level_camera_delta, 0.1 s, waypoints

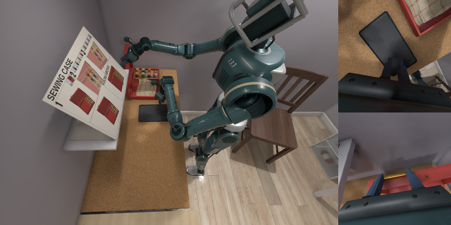R -266 665 863, -77 64 -3, -4 0 100, 60. L 2 813 663, -14 98 11, 68 1 73, 16. Base. Camera 949, 5 81 58, 100 -7 0

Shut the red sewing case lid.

R574505501501499499494 L500500501500501500500 B500500500
